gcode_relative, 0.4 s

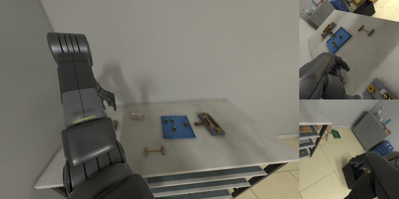R 318 -387 312, 1 0 -100, 100 0 1, 96, tips 15 -12 123, 21 106 124, 4 106 125, -13 107 122, -28 104 102. L 122 654 174, 0 0 -100, -71 70 1, 40, tips 15 -9 124, 15 -85 126, 6 -43 75, -10 -41 66, -21 -39 60. Base. Head 56 32. Camera 52 75 577, 47 70 -54, 82 -57 -2

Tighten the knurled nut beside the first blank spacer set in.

M2
